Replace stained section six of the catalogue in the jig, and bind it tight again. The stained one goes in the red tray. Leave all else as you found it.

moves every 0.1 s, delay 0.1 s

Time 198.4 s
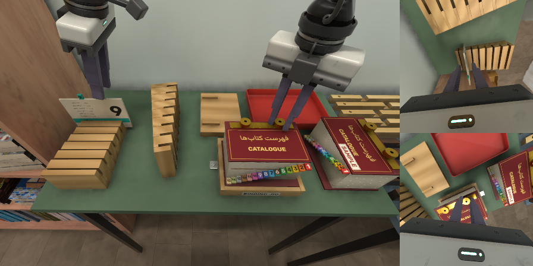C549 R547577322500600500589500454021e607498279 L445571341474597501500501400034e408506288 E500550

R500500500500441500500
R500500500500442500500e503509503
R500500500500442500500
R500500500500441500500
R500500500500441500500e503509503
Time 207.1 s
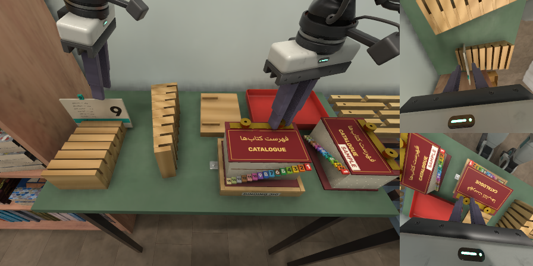C549 R547577322500600500409500459021e612516285 L445571342474597501500501400034e408506289 E500550

R500501499500467500500
R500501499500494500500e498497500
R500501500500524500500
R500499500500547500500
R500500500499557500500
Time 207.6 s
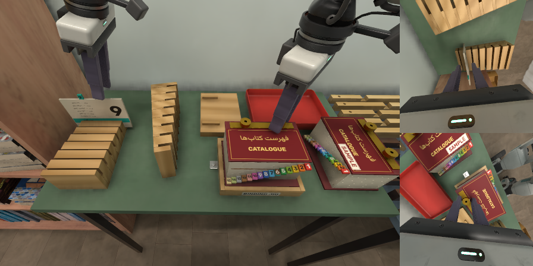C549 R547577322500600500422500438032e612516285 L445571341474597501500501400034e408506289 E500550

R500500500500559500500e498490498
R500500500500558500500
R500500500500558500500
R500500500500558500500
R499500500500558500500e498491498
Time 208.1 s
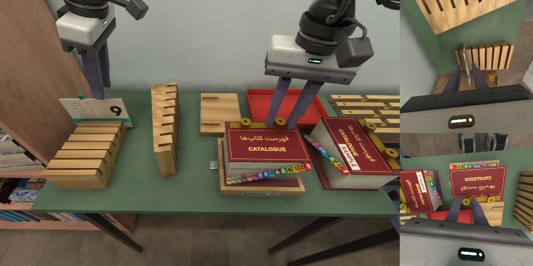C549 R547577322500600500405500533032e612513284 L445571342474597501500501400034e408506289 E500550

R500500500500558500500
R500500500500559500500
R500500500500559500500e498490497
R500500500500558500500
R500499500500558500500
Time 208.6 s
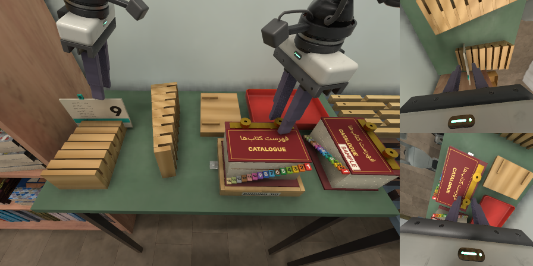C550 R547578322500600500488500599032e611509283 L445571341474597501500501400034e408506289 E500550

R500500500500558500500
R500500500500558500500e498490496
R500500500500558500500
R500499500501558500500
R500500500500558500500e497489496
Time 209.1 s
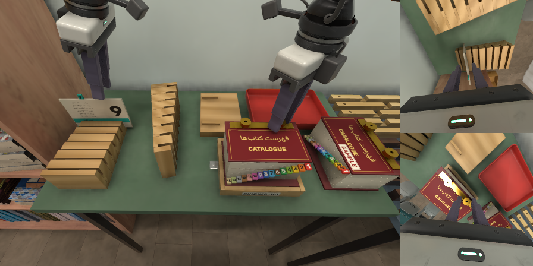C549 R547577322500600500584500555032e610504281 L445571341474597501500501400034e408506289 E500550

R500500500500558500500
R500500500500558500500
R500500500500558500500e495488496
R500500500500558500500
R500500500500558500500
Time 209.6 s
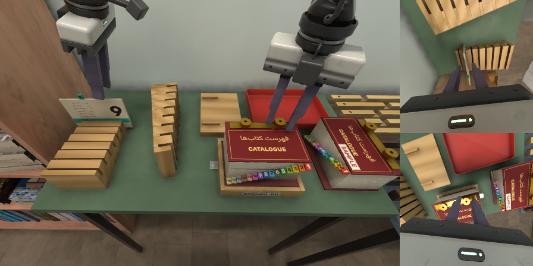C549 R547578322500600500586500449032e608498279 L445571341474597501500501400034e408506289 E500550

R500500500500559500500e492486495
R500500500500559499500
R500500500500556500500
R500500500500544500500
R500500500500533500500
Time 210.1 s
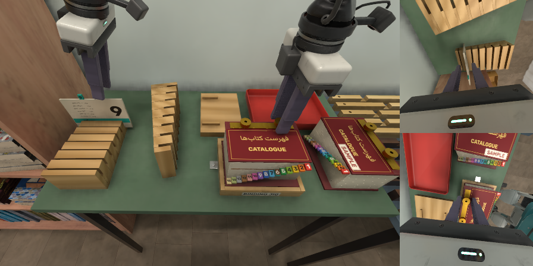C549 R547577322500600500493500400032e604491276 L445571341474597501500501400034e408506289 E500550

R500500500500528500500
R500500499499526500468e482479492
R500500500499519500500e475473489
R500498501501509500500
hold
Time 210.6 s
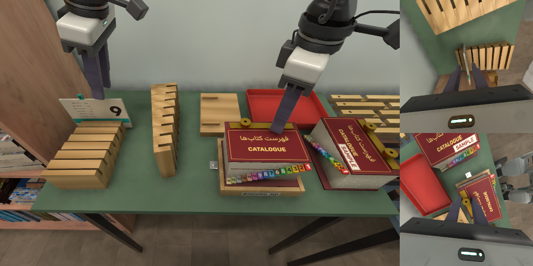C549 R547577322500600500444500417032e596482273 L445571342474597501500501400034e408506289 E500550

R501500501500500500500e497498499
hold
hold
hold
hold
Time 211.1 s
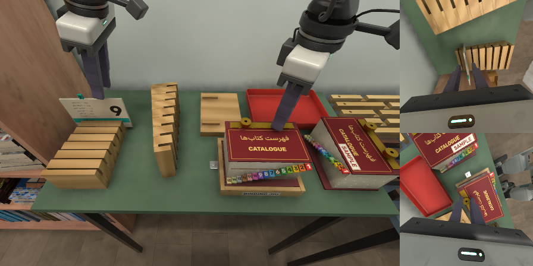C549 R547577322500600500442500418021e595481272 L445571342474597501500501400034e408506289 E500550

R500501500500475500500
R499501499500450500500e519519510
R499501499499442500500e526531514
R500501500499442500500
R500500500500442501500
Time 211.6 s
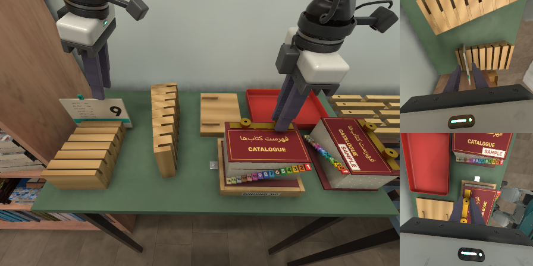C549 R547577322501600500509500400021e601488276 L445571341474597501500501400034e408506289 E500550

R500500500500441501500
R500500500500441500500
R500500500500441500500
R500500500500441500500
R499500500500442500500
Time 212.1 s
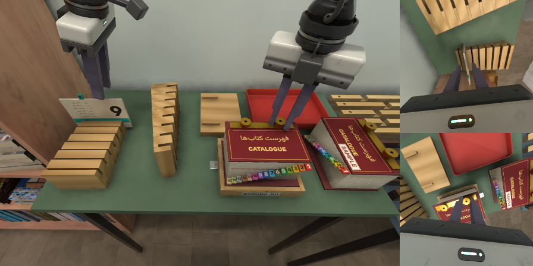C549 R547577322500600500594500465021e607498279 L445571342474597501500501400034e408506288 E500550

R499500500499442500500e503510504
R500500500499441500500
R500500500500441500500
R500500499500442500500e503508503
R499500499500442500500
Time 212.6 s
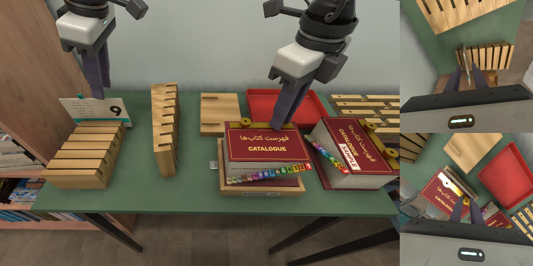C549 R547577322500600500573500569021e610504281 L445571341474597501500501400034e408506288 E500550

R499500500500441500500
R499500499499441500500e501508503
R499500499499441500500
R499500499500441500500
R499500499499442501500e502507502
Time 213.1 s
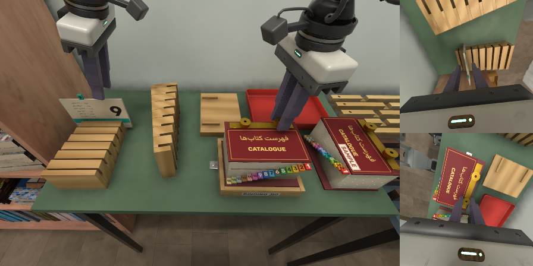C550 R547577322500600500470500595021e611509283 L445571341474597501500501400034e408506288 E500550

R499500499499442500500
R499500499500441500500
R499500499500441500500e501507502
R499500499500441500500
R499500499500441500500
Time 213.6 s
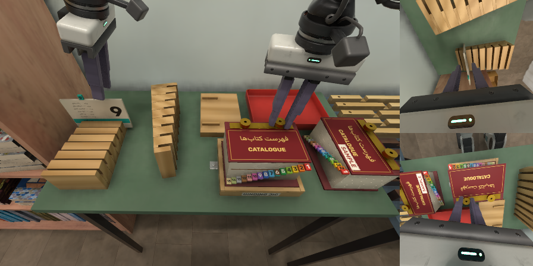C550 R547577322500600500401500514021e612514284 L445571341474597501500501400034e408506288 E500550

R499500499500441500500e500506502
R500500499500441500500
R500500499500446500511
R500500499500468500500
R499500499500494500500
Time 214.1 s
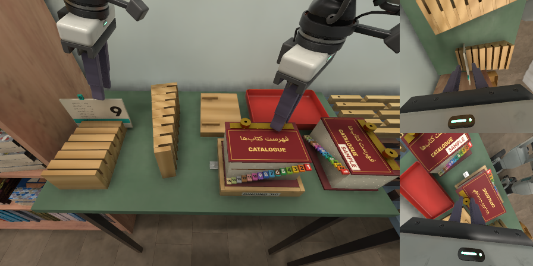C550 R547577322500600500438500422021e612518285 L445571341474597501500501400034e408506289 E500550

R500500500500524500500e499495499
R500500500500547500500
R500500500500557500500e499492498
R500500500500558500500
R500500501500558500500
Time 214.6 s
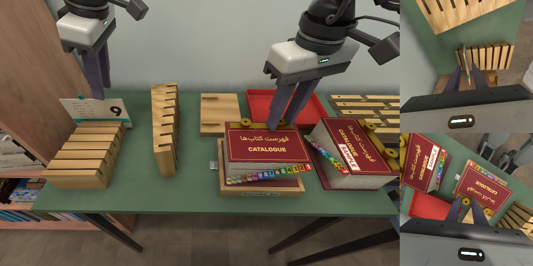C549 R547577322500600500402500478032e612516285 L445571341474597501500501400034e408506289 E500550

R500500500500558500500e499493498
R500500500500559500500
R500500500500559500500e499491497
R500500500500558501500
R499500500500558501500
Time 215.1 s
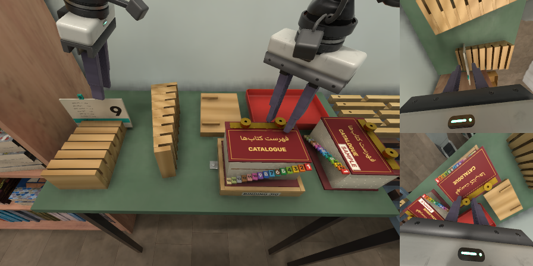C549 R547577322500600500437500578032e611511284 L445571341474597501500501400034e408506289 E500550

R500500500500558500500e498490497
R500500500500558500500
R500499500500558500500
R500500500500558500500e498491497
R500500500500558500500
